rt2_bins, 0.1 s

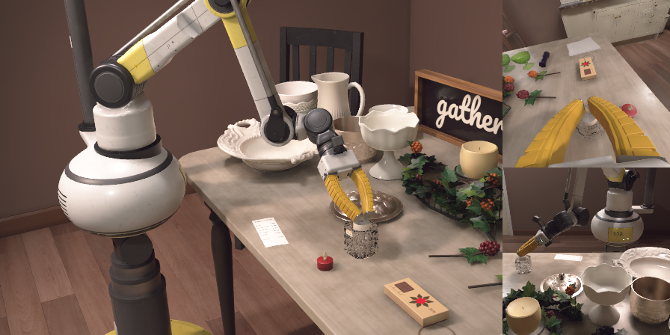R 440 -514 100, -1 -81 -59, -100 2 0, 8. Camera -337 -1812 867, 34 86 -39, 92 -39 -7

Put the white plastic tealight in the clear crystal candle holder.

0 128 128 124 128 128 128 238
